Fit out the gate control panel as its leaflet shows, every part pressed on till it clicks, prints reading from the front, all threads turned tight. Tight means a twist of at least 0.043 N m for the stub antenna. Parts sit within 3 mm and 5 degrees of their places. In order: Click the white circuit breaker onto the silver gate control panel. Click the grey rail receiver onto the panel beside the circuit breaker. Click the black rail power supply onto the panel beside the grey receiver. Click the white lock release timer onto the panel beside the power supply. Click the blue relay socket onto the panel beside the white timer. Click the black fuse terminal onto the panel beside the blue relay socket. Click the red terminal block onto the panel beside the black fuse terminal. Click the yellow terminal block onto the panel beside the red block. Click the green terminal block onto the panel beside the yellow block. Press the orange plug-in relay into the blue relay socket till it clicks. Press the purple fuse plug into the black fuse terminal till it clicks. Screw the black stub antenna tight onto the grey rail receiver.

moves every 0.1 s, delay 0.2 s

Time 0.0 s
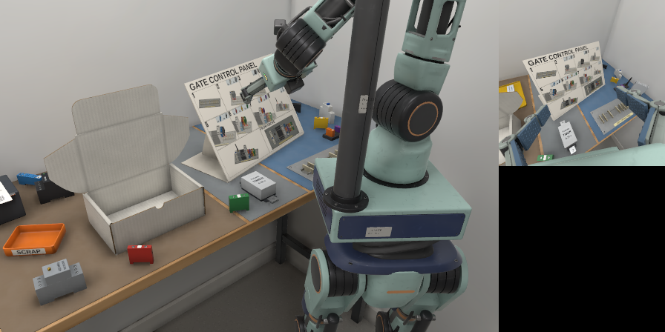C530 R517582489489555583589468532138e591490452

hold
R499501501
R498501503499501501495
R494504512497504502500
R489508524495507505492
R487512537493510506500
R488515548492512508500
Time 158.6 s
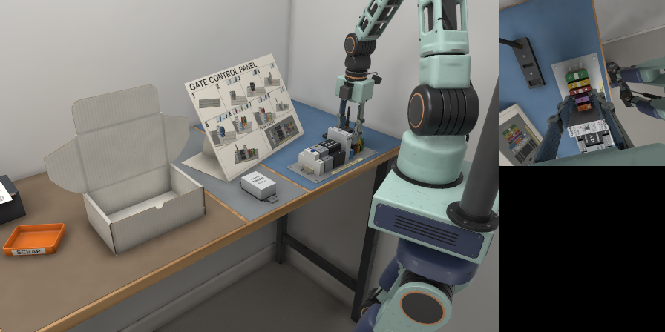C530 R580638543500600500564500424045e599500490

R505484523500511500500
R508483536500518500496
R511482547500523500500
R512484553500526500494
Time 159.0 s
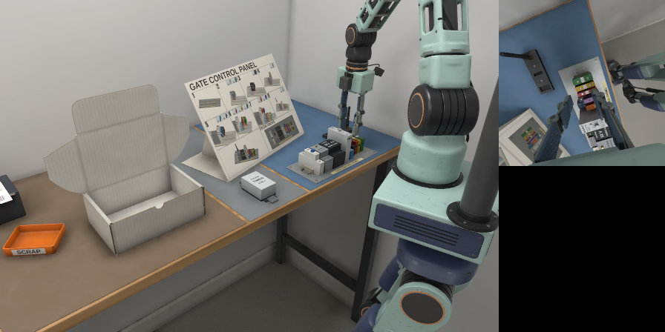C530 R582631552500600500551500414044e599501491

R512485556500528500500
R511486553501527500497
R511488550501525500500
R509493539501519500500
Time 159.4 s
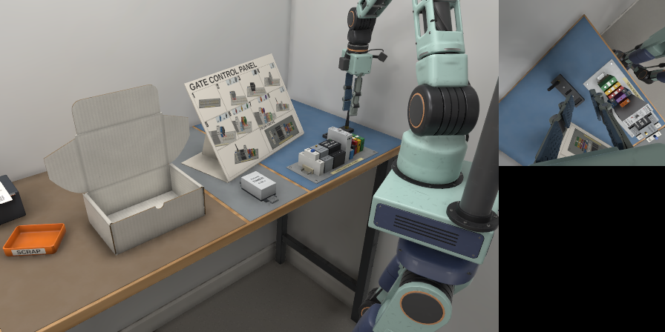C530 R586624576499600499513499401035e598508502

R506498527501513499500
R503501514501507500500
R500502505
hold
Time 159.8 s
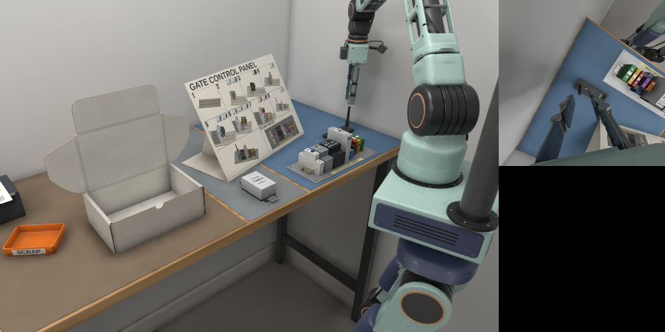C530 R589623588499600499492499400035e597515510

hold
R500500500
hold
hold
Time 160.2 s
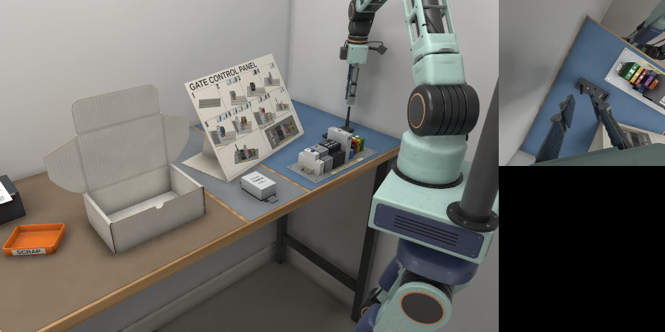C530 R589623589499600500491500400035e597515510

hold
R500501500
R500504500500500499500
R500512501
R500519501500500499495
R501524501
R501527500500500500494
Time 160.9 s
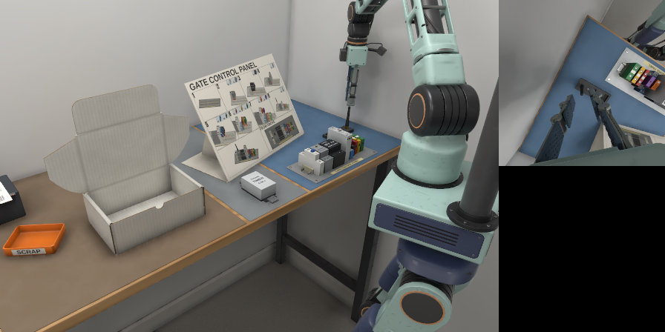C530 R589627589500600500491500400035e597517512

R500528500
R500527500
R500525500
R500521500
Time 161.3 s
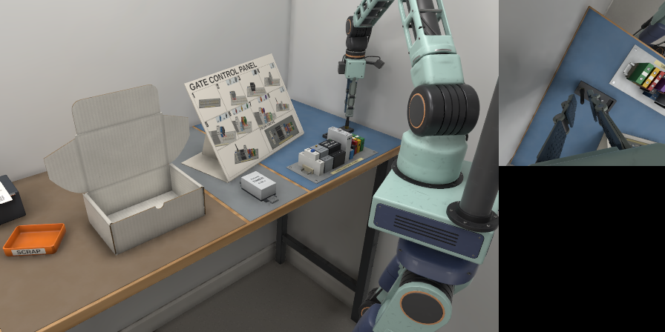C530 R589638589500600500491500400028e596521516

R500514500
R500507500501500500497
hold
hold
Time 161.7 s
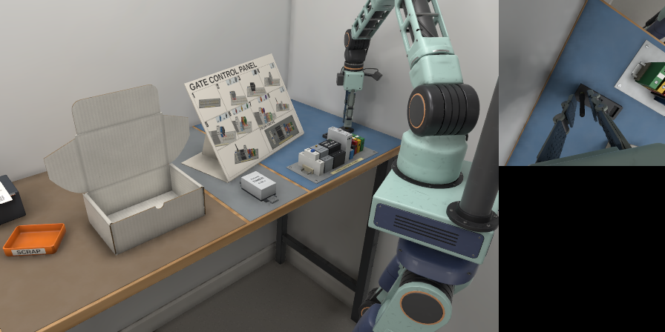C530 R589646589500600500491500400028e596524518

hold
R500500500500500500483
hold
hold
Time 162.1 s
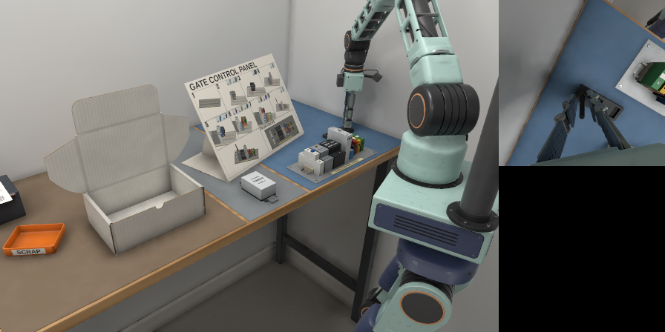C530 R589646589500600500491500400023e596524518

hold
hold
hold
hold
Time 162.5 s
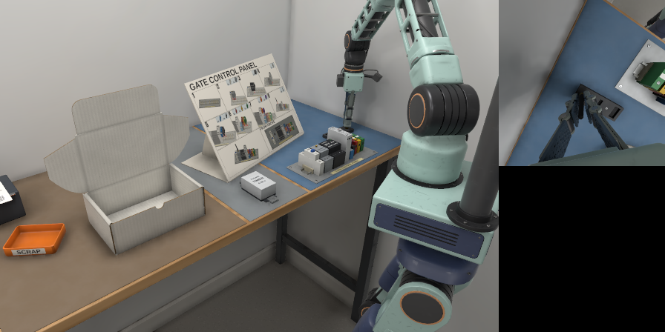C530 R589646589500600500491500400012e596524518

hold
R500499501
R500497501
R500492500
R499486497500498500500
R494477490500493500500
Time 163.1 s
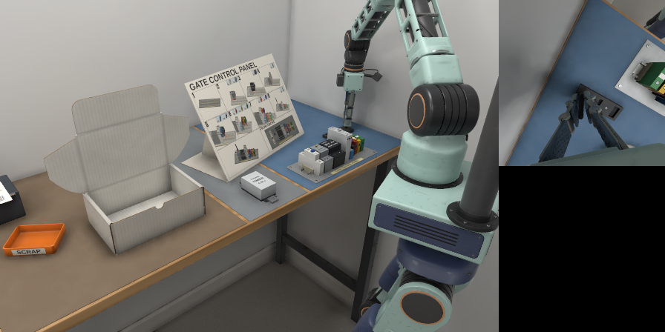C530 R589645589500600500491500400012e596523518

R489471481500487500500
R482470471500480500500
R477472462499473500500
R473478455499468500500
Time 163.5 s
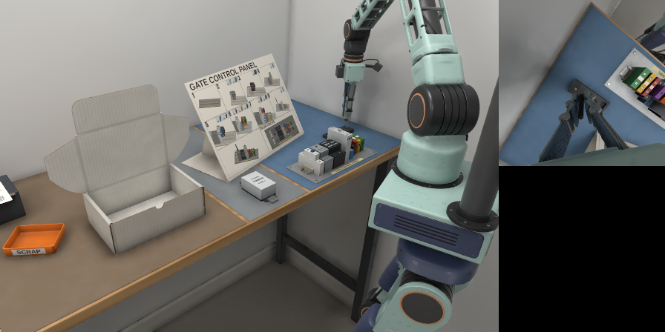C530 R585634581500600501510501401012e596514509

R471483451498466500500
R470487449498465500500
R470490450499465500500
R469492449499464500500
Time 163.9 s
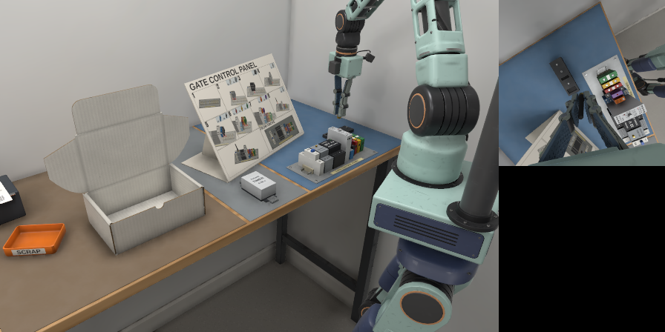C530 R573625561500600501556500417012e596503494

R470493449499465500500
R470496450498464500500
R470499451498465500500
R474503458499471501500
